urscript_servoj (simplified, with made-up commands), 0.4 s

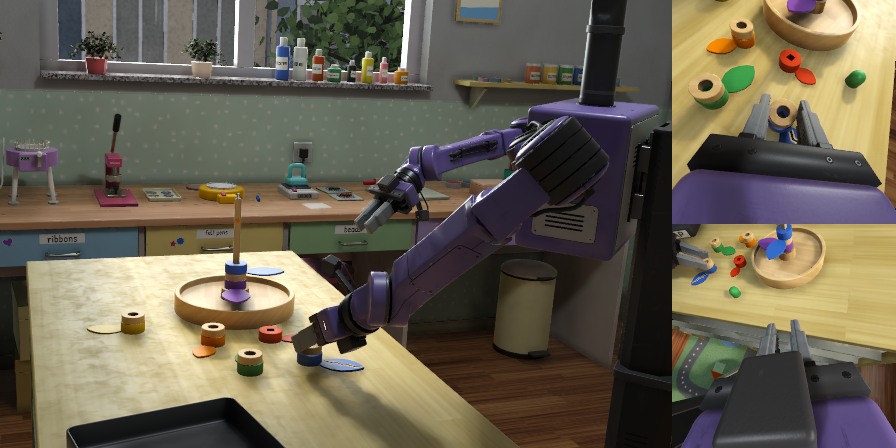R joints 80 49 85 116 -93 -31 6, 489 11 141, 29 76 -58, 93 -36 0, 20. L joints 59 115 73 125 -141 12 -156, 376 428 39, 76 -29 -57, -36 -93 0, 38. Torso joints 787. Camera -253 1569 543, 45 -86 -23, -88 -47 6
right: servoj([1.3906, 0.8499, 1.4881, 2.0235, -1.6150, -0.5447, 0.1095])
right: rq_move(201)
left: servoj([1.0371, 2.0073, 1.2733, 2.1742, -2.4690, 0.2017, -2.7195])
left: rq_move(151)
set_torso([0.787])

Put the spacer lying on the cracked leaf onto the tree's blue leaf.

right: servoj([1.3904, 0.8502, 1.4880, 2.0234, -1.6146, -0.5444, 0.1086])
left: servoj([0.9921, 2.0228, 1.3285, 2.1902, -2.4819, 0.2024, -2.6865])
left: rq_move(178)
